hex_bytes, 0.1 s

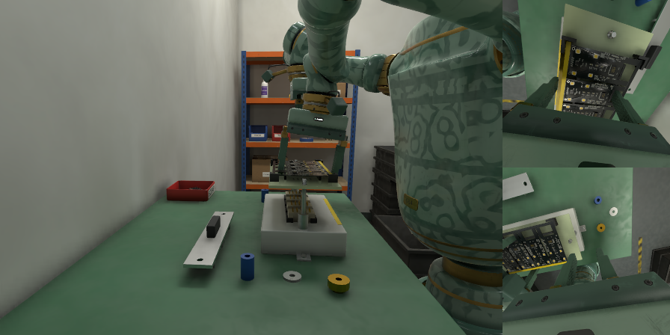R 123 40 802, 1 100 0, 7 -1 100, 37. L 114 117 628, -14 99 1, -99 -14 7, 96. Base. Camera 249, 0 17 99, 100 0 0

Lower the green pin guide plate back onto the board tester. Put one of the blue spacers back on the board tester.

800800800800800800AA9800800800800800800373800800800
